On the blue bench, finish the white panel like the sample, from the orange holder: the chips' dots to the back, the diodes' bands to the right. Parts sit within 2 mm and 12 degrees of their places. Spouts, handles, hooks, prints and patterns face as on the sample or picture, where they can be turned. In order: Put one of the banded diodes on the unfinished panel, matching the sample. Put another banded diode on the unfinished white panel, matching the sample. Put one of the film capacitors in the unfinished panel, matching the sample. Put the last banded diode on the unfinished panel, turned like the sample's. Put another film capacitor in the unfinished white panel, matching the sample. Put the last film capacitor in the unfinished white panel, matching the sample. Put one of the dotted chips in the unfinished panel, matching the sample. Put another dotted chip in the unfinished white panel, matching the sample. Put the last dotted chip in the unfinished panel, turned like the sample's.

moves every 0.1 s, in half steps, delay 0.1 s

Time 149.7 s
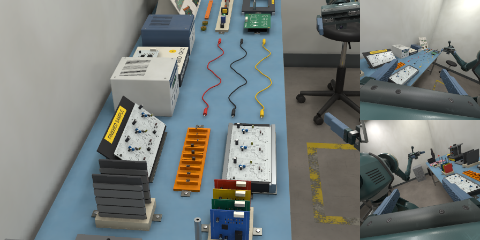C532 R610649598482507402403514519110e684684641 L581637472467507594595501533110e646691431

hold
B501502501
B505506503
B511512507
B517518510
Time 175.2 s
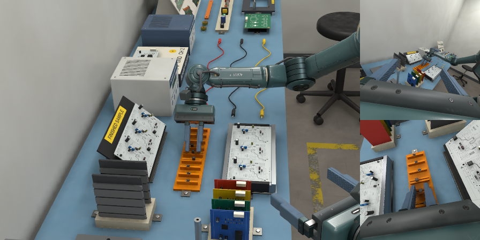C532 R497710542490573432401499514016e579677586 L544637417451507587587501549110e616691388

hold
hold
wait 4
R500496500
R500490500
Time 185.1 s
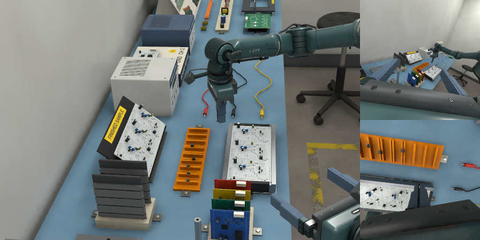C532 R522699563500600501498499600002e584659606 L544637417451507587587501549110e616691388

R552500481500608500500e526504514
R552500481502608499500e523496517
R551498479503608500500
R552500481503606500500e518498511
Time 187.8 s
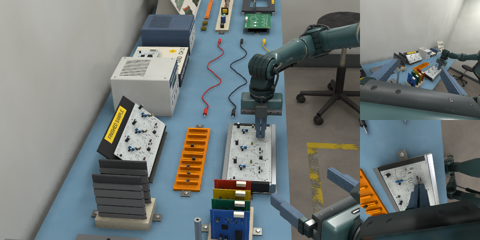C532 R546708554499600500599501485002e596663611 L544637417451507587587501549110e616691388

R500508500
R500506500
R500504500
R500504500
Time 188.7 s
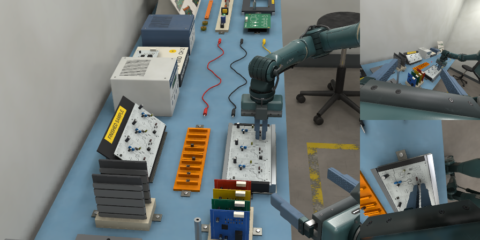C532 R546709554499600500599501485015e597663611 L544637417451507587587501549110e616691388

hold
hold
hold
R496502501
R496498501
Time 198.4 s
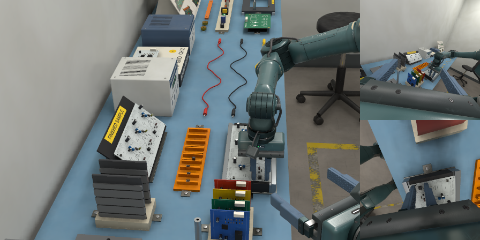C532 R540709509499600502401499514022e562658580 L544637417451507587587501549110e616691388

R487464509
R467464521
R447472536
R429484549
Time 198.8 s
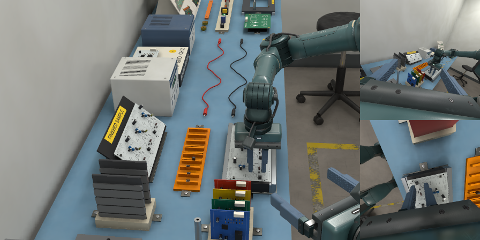C532 R537703511499600502401499514022e561655581 L544637417451507587587501549110e616691388

R420496557
R415500558501500502500
R415504558
R415508558
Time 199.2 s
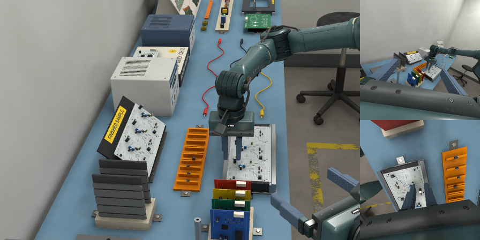C532 R518700524499600503401499514022e561650585 L544637417451507587587501549110e616691388

R418516556
R423526552
R439534543
R461534526
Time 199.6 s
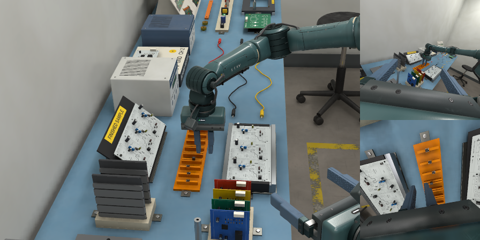C532 R502704535499600503401499514022e559649582 L544637417451507587587501549110e616691388

R482526510
R494516502
hold
hold
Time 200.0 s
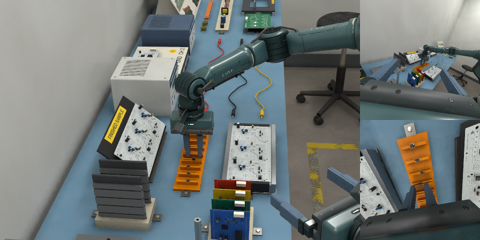C532 R498709537499600503401499514022e559650581 L544637417451507587587501549110e616691388

hold
R499506498
R499512498
R499514498
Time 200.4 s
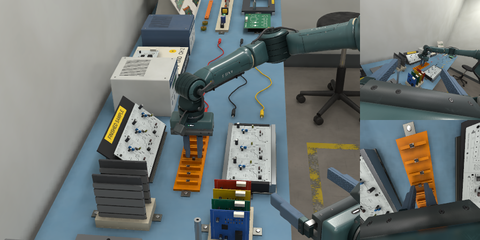C532 R498710537499600503401498514022e559651580 L544637417451507587587501549110e616691388

R500510500
R500508500
R500506500
hold
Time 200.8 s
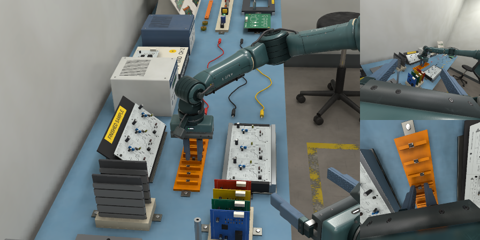C532 R498712537499600503401498514022e559652580 L544637417451507587587501549110e616691388

hold
hold
R500500500500500500479
hold
hold
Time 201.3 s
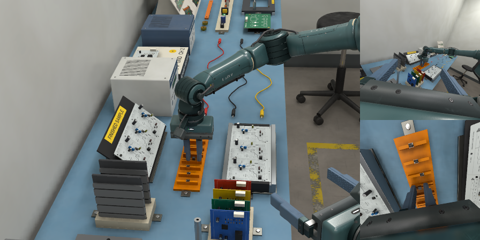C532 R498712537499600503401498514015e559652580 L544637417451507587587501549110e616691388

hold
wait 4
R500496500
R500490500
R501478502500504500500
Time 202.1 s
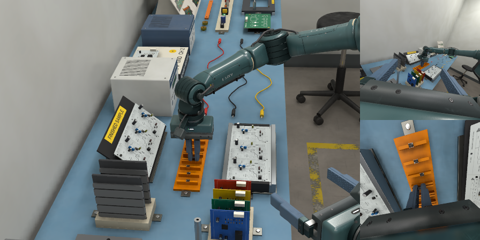C532 R498711537499600503401498514008e559652580 L544637417451507587587501549110e616691388

R507466502500512500500
R518456505502538499500
R533454508500564497500
R546466513500586497500
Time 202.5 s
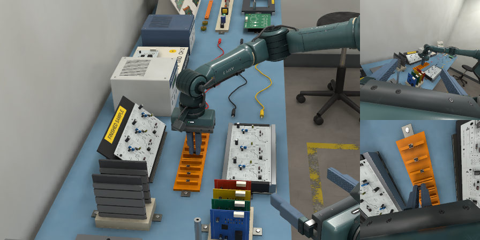C532 R500704538499600504405498532008e560649584 L544637417451507587587501549110e616691388

R554480516500598497500
R557492517500604497500
R556496515500606497500
R556498515500606497500
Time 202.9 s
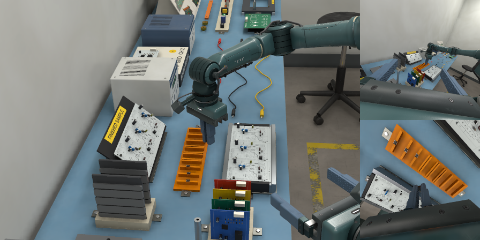C532 R511700541501600501448500585008e567651593 L544637417451507587587501549110e616691388

R556498515502606499500e537522534
R556500515502606499500
R557500514502606499500
R556500515502606499500
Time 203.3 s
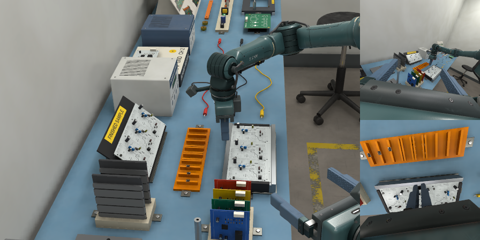C532 R523700544501600499521501598008e575655600 L544637417451507587587501549110e616691388

R556500515502606499500
R556500515502606499500
R556500515502604499500
R556502515502604499500
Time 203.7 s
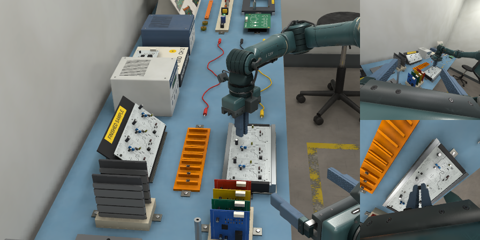C532 R533700547500600498577501564008e582657605 L544637417451507587587501549110e616691388

R552506513502600499500
R543514510502584499500
R533522508502562499500
R517526504500534500500
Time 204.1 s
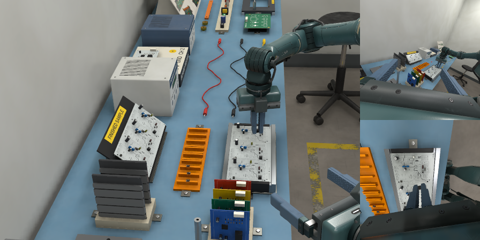C532 R544701550499600498600502501008e590658610 L544637417451507587587501549110e616691388

R507526502
R500520500
R500510500
hold
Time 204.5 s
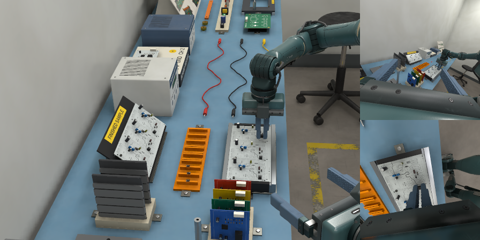C532 R546707550498600499599502486008e593660611 L544637417451507587587501549110e616691388

hold
hold
R498504501503500500500
R497506500
R499508498
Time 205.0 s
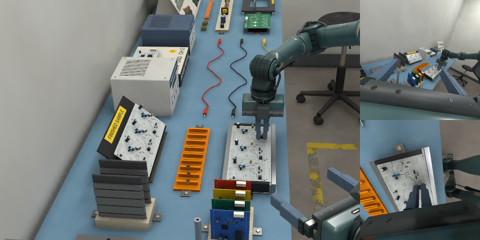C532 R546707550498600500599502486008e593660610 L544637417451507587587501549110e616691388

R500506500
hold
R500502500
R500502500
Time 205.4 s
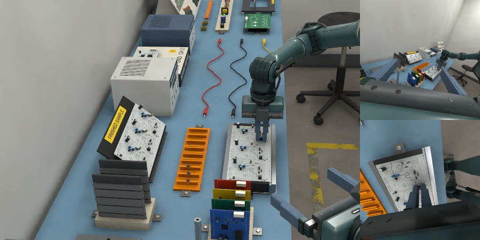C532 R546708550498600500599502486008e593661610 L544637417451507587587501549110e616691388

hold
hold
R500502500
R500504500
R500504500
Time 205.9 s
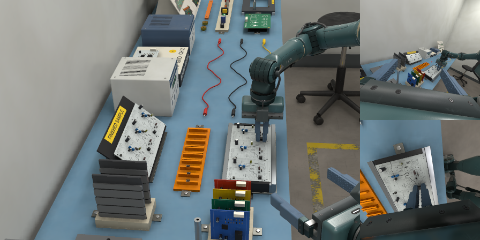C532 R546709550498600500599502486008e593661610 L544637417451507587587501549110e616691388

R498504501
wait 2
R500502500
hold
R500502500500500500514
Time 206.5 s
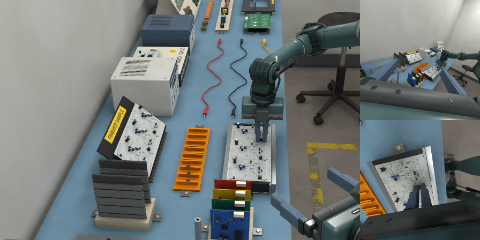C532 R546709550498600500599502486008e593661610 L544637417451507587587501549110e616691388

hold
hold
hold
hold
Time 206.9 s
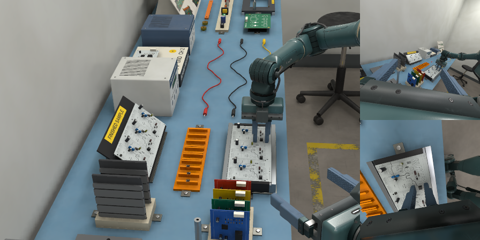C532 R546709550498600500599502486021e593661610 L544637417451507587587501549110e616691388

R500498500
R500492500
R499478498
R494468500500496500500
R478466493500480500500
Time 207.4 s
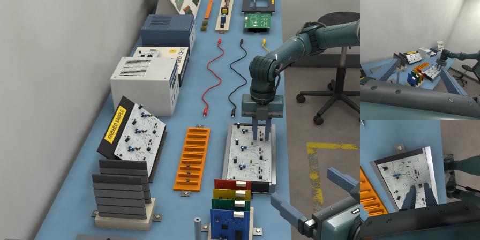C532 R546705550498600500599502487022e592660610 L544637417451507587587501549110e616691388

R457468484500464500500
R434478473500446497500
R417490466500432497500
R410498464500424500500
